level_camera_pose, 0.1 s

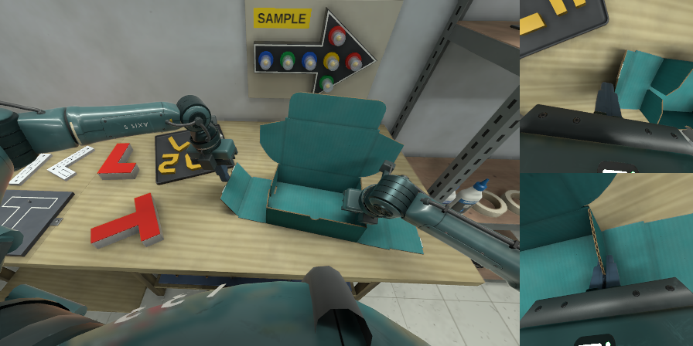R 263 490 342, 11 87 48, 97 0 -23, 2. L -98 444 416, 20 98 4, 96 -18 -23, 0. Base. Head 15 46. Camera 508, 0 72 70, 100 0 0
R566622335511587548597500477002 L475611354520598504596482477000 B500500500 E500500

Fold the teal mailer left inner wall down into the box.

R566625335511587548597500477000 L479612353536593500591465478000 E499500
